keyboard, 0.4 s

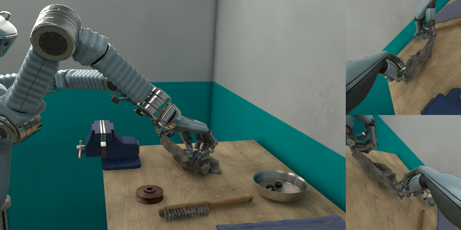R 73 409 1017, 0 100 0, 78 0 62, 0, tips 16 80 126, 24 92 127, 6 92 127, -11 90 123, -28 93 106. L -20 410 1202, 3 100 0, -100 3 8, 0, tips 15 -80 126, 25 -92 127, 6 -94 127, -11 -90 122, -28 -93 106. Camera 500, 1 27 96, 100 -3 0

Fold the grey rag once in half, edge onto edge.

R> d9 r4 s6 q3 L> a4 r3 s5
